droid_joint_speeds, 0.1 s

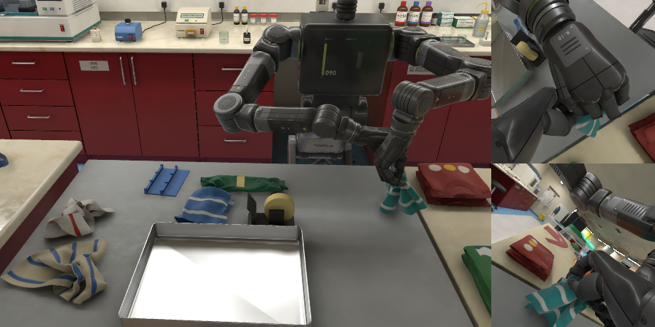R joints 63 28 -69 100 92 -34 -36, 445 98 940, 14 52 -84, 3 85 53, 0, tips 15 49 121, 23 58 126, 4 57 125, -13 51 122, -28 53 109. L joints 91 18 -86 72 90 -90 -39, 527 96 941, 2 54 -84, 3 84 54, 0, tips 15 -52 119, 26 -57 126, 3 -56 125, -12 -50 122, -28 -52 109. Torso joints 276. Base. Camera 1460 -261 1520, -86 -4 -51, -5 100 0

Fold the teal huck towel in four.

[-0.18, 0.15, 0.06, 0.06, 0.11, 0.07, -0.24, 1.00, 0.000, 0.000, 0.000, 0.000, 0.000, 0.000, 0.000, 0.000, 0.000, 0.000, 0.000, 0.000, 0.000, 0.000, 0.000, -0.02, -0.16, -0.13, -0.07, -0.07, 0.10, 0.13, 1.00, 0.000, 0.000, 0.000, 0.000, 0.000, 0.000, 0.000, 0.000, 0.000, 0.000, 0.000, 0.000, 0.000, 0.000, 0.000, 0.004, 0.000, 0.000, 0.00]
